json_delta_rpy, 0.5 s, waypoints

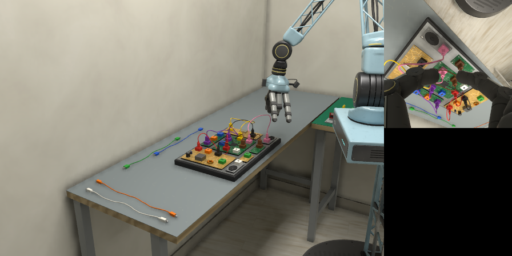R 419 -199 169, 11 7 -99, -31 95 4, 26, tips 0 -26 158, 30 125 156, 0 23 160, -30 125 157. Base. Camera 443 1474 739, 18 -92 -36, -98 -19 -3

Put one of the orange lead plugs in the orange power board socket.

{"arm": {"position": {"x": 45.5, "y": 85.1, "z": 49.5}, "rotation": {"roll": -0.8, "pitch": 2.8, "yaw": -10.4}, "grip": 0.10, "thumb": {"thumb_x": 0.0, "thumb_y": 1.6, "thumb_z": -0.9}, "index": {"index_x": 0.0, "index_y": -1.1, "index_z": 1.1}, "middle": {"middle_x": 0.0, "middle_y": -1.1, "middle_z": -0.1}, "ring": {"ring_x": 0.0, "ring_y": -0.6, "ring_z": 0.1}}}
